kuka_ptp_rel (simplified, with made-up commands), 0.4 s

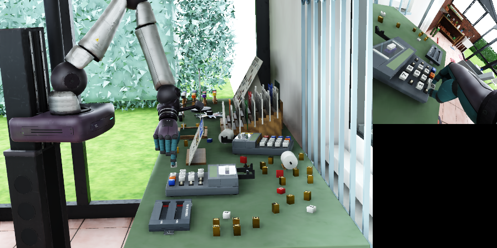R joints -37 42 -17 125 123 -41 -25, 399 -21 74, 3 -16 -99, 20 -97 16, 6, tips 15 31 124, 16 59 125, 7 45 63, -10 43 56, -22 42 51. Torso joints 719. Base. Camera 828 -1436 501, -25 95 -21, 97 25 -5

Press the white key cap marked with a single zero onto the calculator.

PTP_REL {A1 0.10, A2 3.90, A3 0.31, A4 -1.19, A5 -0.21, A6 1.35, A7 2.81}
GRIP(0.0)
